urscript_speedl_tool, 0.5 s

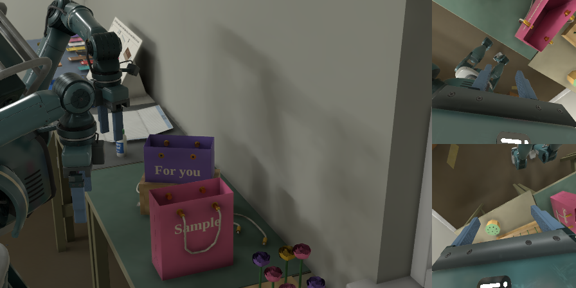R -246 625 1162, 0 100 0, -9 0 100, 110. L -251 659 1567, 1 100 -1, 62 -1 -78, 52. Base. Camera 1884, 0 40 91, 100 0 0

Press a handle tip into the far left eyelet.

speedl(in_tool([0.000, 0.000, 0.000, 0.00, 0.00, 0.00]), a=5) # right
rq_move(0) # right
speedl(in_tool([0.153, -0.157, 0.079, 0.00, 0.00, -0.73]), a=5) # left
rq_move(150) # left
set_base([0.000, 0.000, 0.000])
